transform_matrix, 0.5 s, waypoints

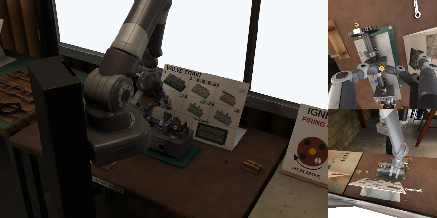R 364 375 155, -10 -2 -99, 97 23 -10, 15, tips 0 -21 158, 30 95 176, 0 17 160, -30 100 174. Base. Camera -316 -1042 1078, 41 76 -51, 88 -47 0
matrix: -0.228 0.968 -0.102 0.364 0.974 0.227 -0.020 0.375 0.003 -0.104 -0.995 0.155; gripper: 0.015; thumb: 0.000 -0.021 0.158; index: 0.030 0.095 0.176; middle: 0.000 0.017 0.160; ring: -0.030 0.100 0.174
base: 0.000 0.000 0.000

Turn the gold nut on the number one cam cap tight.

matrix: -0.976 0.218 -0.023 0.363 0.219 0.970 -0.102 0.376 0.000 -0.104 -0.995 0.155; thumb: 0.000 -0.020 0.158; index: 0.030 0.123 0.159; middle: 0.000 0.018 0.160; ring: -0.030 0.124 0.158
